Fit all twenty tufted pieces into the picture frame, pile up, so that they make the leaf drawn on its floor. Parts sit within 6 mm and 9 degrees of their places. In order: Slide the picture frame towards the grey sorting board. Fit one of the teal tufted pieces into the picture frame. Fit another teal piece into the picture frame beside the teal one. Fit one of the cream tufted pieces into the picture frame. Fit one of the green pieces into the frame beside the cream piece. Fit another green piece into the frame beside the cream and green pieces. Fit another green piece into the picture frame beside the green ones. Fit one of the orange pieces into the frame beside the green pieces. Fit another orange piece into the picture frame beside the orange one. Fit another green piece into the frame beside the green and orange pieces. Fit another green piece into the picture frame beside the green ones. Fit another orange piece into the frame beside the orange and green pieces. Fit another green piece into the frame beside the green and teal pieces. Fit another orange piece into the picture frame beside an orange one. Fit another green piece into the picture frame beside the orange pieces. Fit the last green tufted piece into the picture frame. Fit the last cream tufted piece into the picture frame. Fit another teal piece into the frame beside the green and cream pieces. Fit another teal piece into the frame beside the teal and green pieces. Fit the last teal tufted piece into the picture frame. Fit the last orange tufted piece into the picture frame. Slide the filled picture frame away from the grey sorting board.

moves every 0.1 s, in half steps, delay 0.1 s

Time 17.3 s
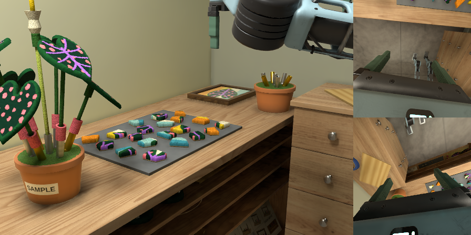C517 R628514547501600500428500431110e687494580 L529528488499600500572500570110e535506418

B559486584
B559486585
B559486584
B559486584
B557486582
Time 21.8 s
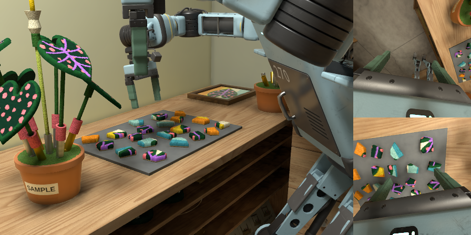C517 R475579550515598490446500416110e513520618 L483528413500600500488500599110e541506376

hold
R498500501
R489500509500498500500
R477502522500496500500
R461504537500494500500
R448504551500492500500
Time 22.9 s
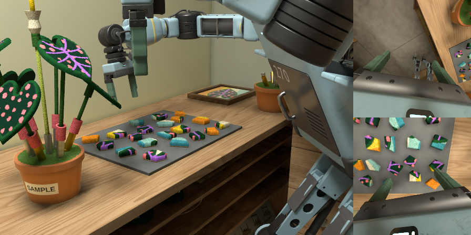C517 R456581569517598490453500412110e511522616 L482528413500600500488500599110e541506376

R476502521501496502500
R489500511
R497500503
hold
hold
R497498503499510498500
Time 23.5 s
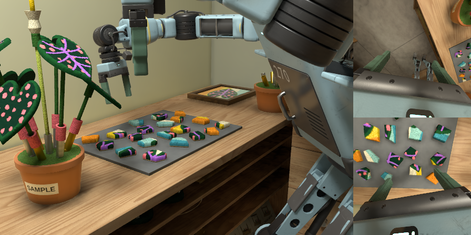C517 R450581575517598491456500410110e510522613 L483528413500600500488500599110e541506376

R495496504499524498500
R492492507498536496500
R489490511496546495500e505492507
R484488515496550495500
R483484516497550497500
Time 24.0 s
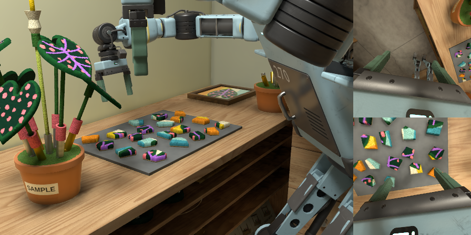C517 R449580576517598486435500424110e510521614 L482528413500600500488500599110e541506376

R481482516495550498500
R482484518495550498500
R484488515495546498500
R487490512495542498500
R490494508497536499500
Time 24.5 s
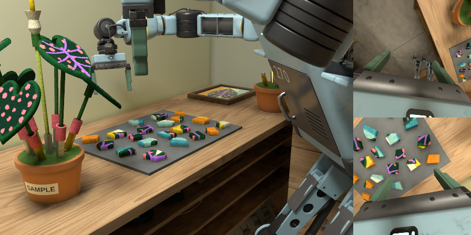C517 R444576580511597477410500457110e512521616 L483528413500600500488500599110e541506376

R493496505497526499500
hold
R500500500500504500500
hold
hold
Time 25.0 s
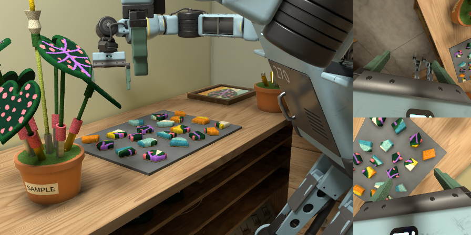C517 R442575582506596472402500479110e513521618 L483528413500600500488500599110e541506376

R509500511
R522502523503500501500
R537504539504502500500
R551504552504502500500
R566506568505502502500
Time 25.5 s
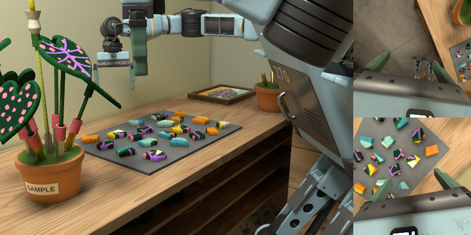C517 R446575585505596474402500480110e518521623 L482528413500600500488500599110e541506376

R577506579505502502500e580494565
R581506584506502500500
R581506584506500500500
R581510582506500500500
R577508579504502500500
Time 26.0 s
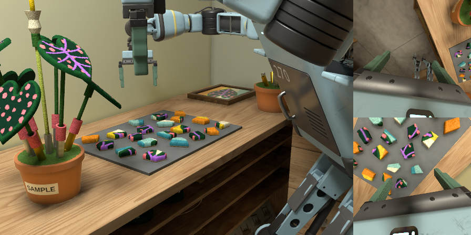C517 R467577607504598479402500482110e539520639 L483528413500600500488500599110e541506376

R565506569504502500500
R552504554504502500500
R534502536504502500500
R520502522
R508500510502500499500
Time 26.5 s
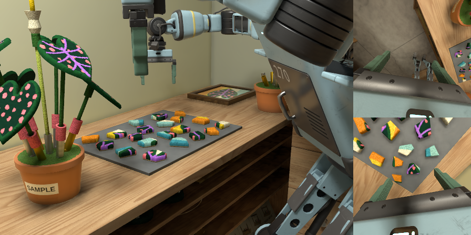C517 R483578623502599483401499484110e557521646 L483528413500600500488500599110e541506376

R503500503
hold
hold
R508502510502512499500
R518504523502526499500
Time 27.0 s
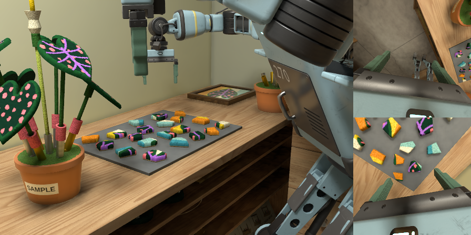C517 R484578624502599484401500484110e559521646 L483528413500600500488500599110e541506376

R533504543500538500500
R543504558500546500500
R556506574500552500500e577504510
R564508584502552499500e580508506
R570510588502552499500
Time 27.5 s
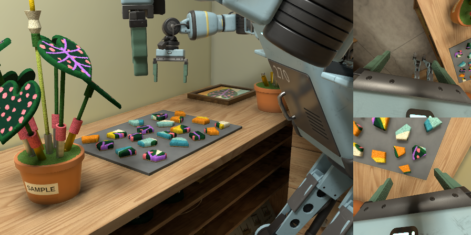C517 R496580639496599485403500524110e572521648 L482528413500600500488500599110e541506376

R571510590502550499500
R572510592502550499500
R569508591502552499500e563504492
R569508591502552499500e556506490
R571510590502550499500e546504490
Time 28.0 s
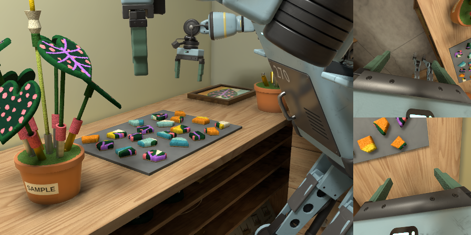C517 R515582663491599490426500567110e592522647 L483528413500600500488500599110e541506376

R571510590501550497500e537500491
R571508590499552498500e533502491
R572508592500552500500e524500495
R574514591501552497500e516502496
R568508589502550499500e511498495
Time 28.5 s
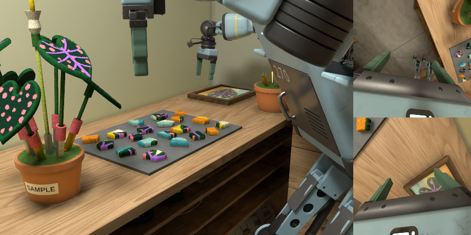C517 R532584685489599494460501592110e602522645 L483528413500600500488500599110e541506376

R567508585502550499500e502502499
R560506573501550497500e494502502
R545506557501546497500e494502500
R528504538501536497500
R516502524500526500500
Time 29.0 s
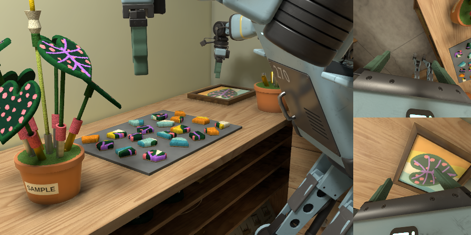C517 R550587707489599501509500600110e602523645 L483527413500600500488500599110e541506376

R506502510500514500500
R503500503
hold
R500500500
R501500502
R510498504501508502500
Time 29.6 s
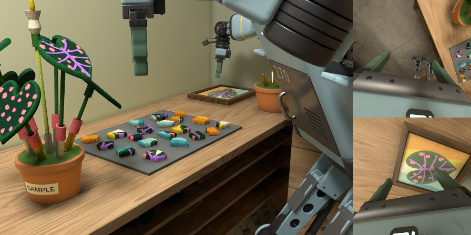C517 R551587709489599502518500598110e601523645 L483528413500600500488500599110e541506376

R525496509501520502500
R545492516502532504500
R562488525502538504500
R582486532502540506500e536500488
R592484534502540506500e537504485
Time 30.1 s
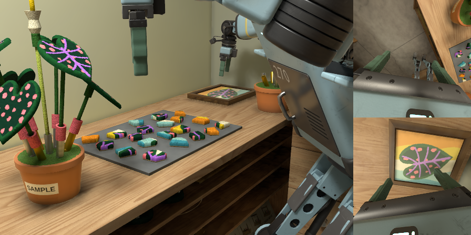C517 R558585711488599505535500594110e606522644 L482528413500600500488500599110e541506376

R597484536502542506500e532502487
R592484536503542503500e522496491
R579486530503540503500e517496493
R562488525503536503500e511494495
R544492517503528501500e507498497
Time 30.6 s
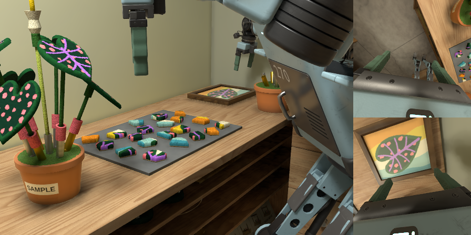C517 R582581720487598512568500574110e613522641 L483528413500600500488500599110e541506376

R525496509503520501500
R510500504503512501500
R503500501500504500500
R500500500
hold
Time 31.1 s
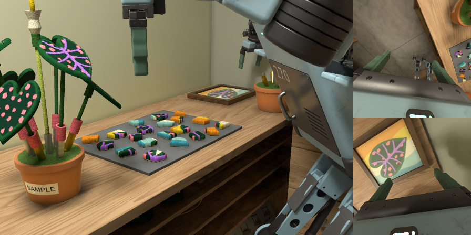C517 R591580724488598516581500559110e615521640 L483528413500600500488500599110e541506376

R497502499500500500460
R488506492499498498460
R476512484497494497460
R459522473494492496460
R442530463493490494468
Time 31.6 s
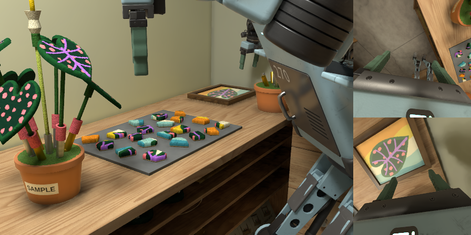C517 R588581722489598515580500560076e615521640 L483528413500600500488500599110e541506376

R425538453493490494500
R414544447493490494500e489510505
R408548444493490494500e480512508
R408548442493490494500e472508511
R409546442493490494500e465508514
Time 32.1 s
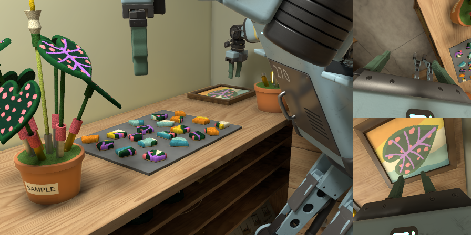C517 R568592710493599508574499567044e612523641 L483528413500600500488500599110e541506376

R413544445491490495500e458508515
R427538454493490494500e457508515
R442530463493490494500
R462520475494492496500
R477510486497494497500
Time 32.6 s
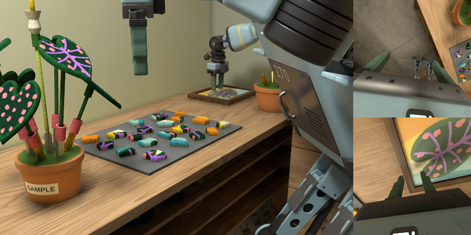C517 R547603696499600502567500574044e601525645 L482528413500600500488500599110e541505376

R491504493
R497502497
hold
hold
R503512501
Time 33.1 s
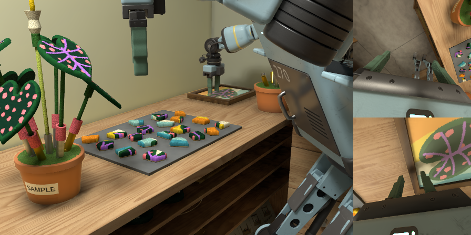C517 R544604694500600500565500576044e599525646 L483528413500600500488500599110e541505376

R503526501500502500492
R500532500
R500530500500500500493
R500522500
R500512500
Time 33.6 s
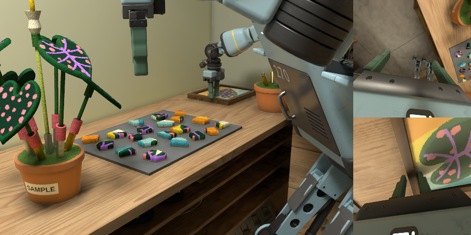C517 R545611694500600500566500575031e597526646 L482528413500600500488500599110e541505376

R500506500
R500502500
hold
R500500500500500500484
hold
hold
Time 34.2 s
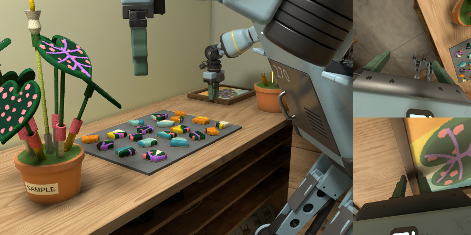C517 R545612694500600500566500575031e596526646 L483528413500600500488500599110e541505376

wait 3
R500500500500500500490
R499500498
R498500496
R497500493
R495500489e504506498
hold
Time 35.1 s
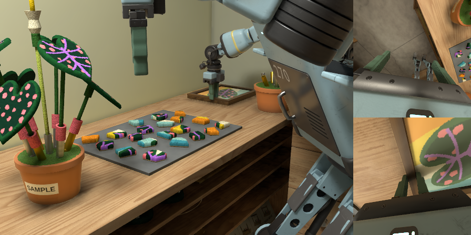C517 R545612694501600501566499575023e596526646 L483528413500600500488500599110e541505376

hold
hold
R491500484
R484500472
R475498454
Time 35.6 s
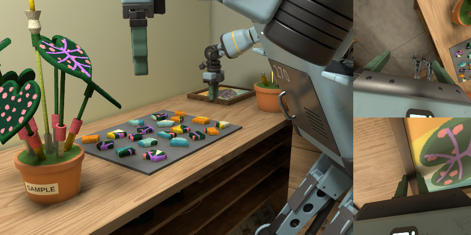C517 R544612693501600501566499575023e597526646 L483528413500600500488500599110e541505376

R468496442
R462496427e506498500
R457496416e504496498
R452496409e498498501
R454496407498498501500
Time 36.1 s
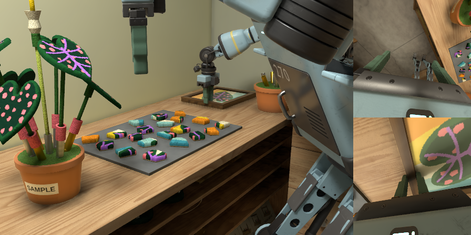C517 R536613676501600501566499575023e598525646 L483528413500600500488500599110e541505376

R448494404
R454498408
R456496412e476498505
R462496423e478502505
R467496436e480504504
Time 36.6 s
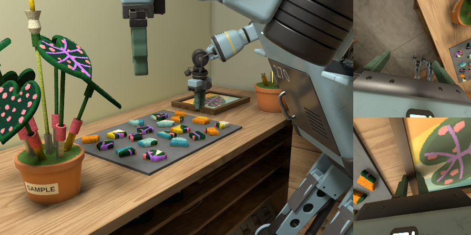C517 R525612656501600500566499575023e594524647 L483528413500600500488500599110e541505376

R473494449
R481496464
R487496477499498503514
hold
R499496498
